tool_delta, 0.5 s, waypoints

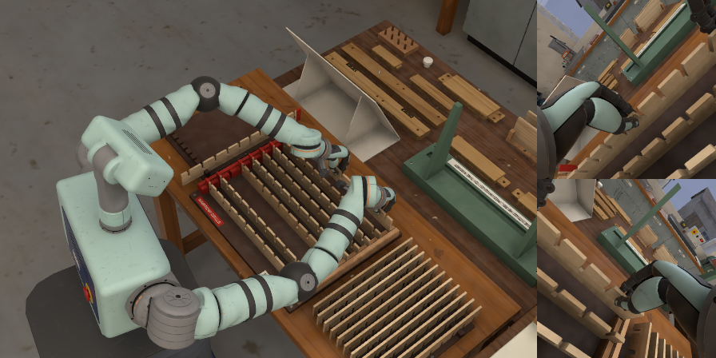R 295 1512 1088, 0 100 1, 80 -1 60, 2, tips 12 33 104, 18 47 105, 3 47 105. L 192 1510 1226, 7 100 1, -83 6 -56, 2, tips 13 -32 105, 18 -46 106, 4 -46 105. Base. Camera 1585, 0 78 62, 100 0 0

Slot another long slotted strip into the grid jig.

R500499525500500500498t501511496i499494498m500496498 L499502525500500500498t500490497i499508497m500504498 B500500500
